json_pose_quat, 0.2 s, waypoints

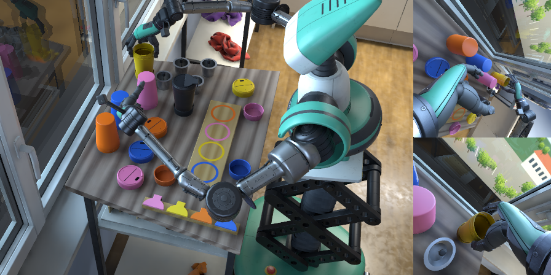R 695 -234 110, 2 -2 -100, 99 16 2, 72, tips 15 4 124, 24 91 125, 5 92 124, -11 43 56, -22 42 51. L 619 88 211, -1 -100 0, -51 0 86, 84, tips 15 3 124, 24 -97 125, 6 -97 125, -10 -40 66, -22 -39 60. Base. Camera 173 1259 1333, 12 -68 -72, -97 -23 5
{"right": {"position": [0.695, -0.234, 0.110], "rotation": [0.015, 0.648, 0.761, 0.002], "gripper": 0.072, "thumb": [0.015, 0.004, 0.124], "index": [0.024, 0.091, 0.125], "middle": [0.005, 0.092, 0.124], "ring": [-0.011, 0.043, 0.056], "little": [-0.022, 0.042, 0.051]}, "left": {"position": [0.619, 0.088, 0.211], "rotation": [0.683, 0.681, -0.188, 0.185], "gripper": 0.084, "thumb": [0.015, 0.003, 0.124], "index": [0.024, -0.097, 0.125], "middle": [0.006, -0.097, 0.125], "ring": [-0.010, -0.040, 0.066], "little": [-0.022, -0.039, 0.060]}, "base": [0.000, 0.000, 0.000]}

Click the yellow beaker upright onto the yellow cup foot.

{"right": {"rotation": [0.014, 0.648, 0.761, 0.001], "gripper": 0.087, "thumb": [0.015, -0.006, 0.123], "index": [0.024, 0.100, 0.125], "middle": [0.006, 0.103, 0.124], "ring": [-0.011, 0.042, 0.059], "little": [-0.021, 0.039, 0.054]}, "left": {"position": [0.619, 0.088, 0.210], "rotation": [0.683, 0.682, -0.187, 0.184], "gripper": 0.085, "thumb": [0.015, 0.002, 0.124], "index": [0.024, -0.096, 0.125], "ring": [-0.010, -0.041, 0.066], "little": [-0.021, -0.039, 0.060]}}
